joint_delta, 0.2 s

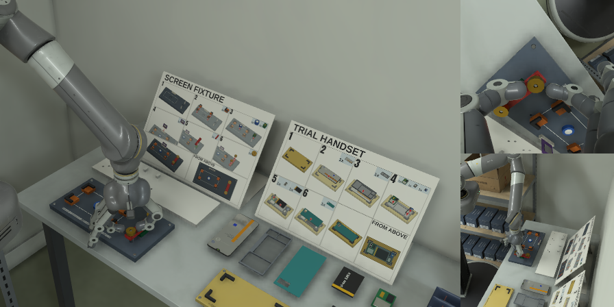R joints -27 71 -53 126 81 57 130, 423 -155 57, 0 -1 -100, -50 87 0, 26, tips 0 -27 157, 30 96 176, 0 22 159, -30 96 176. Torso joints 905. Base. Camera -377 -623 964, 79 21 -58, 31 -95 8

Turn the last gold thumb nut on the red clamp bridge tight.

R477471476523492504498535t500483513i500520488m500521515r500520488 T501 B500500500
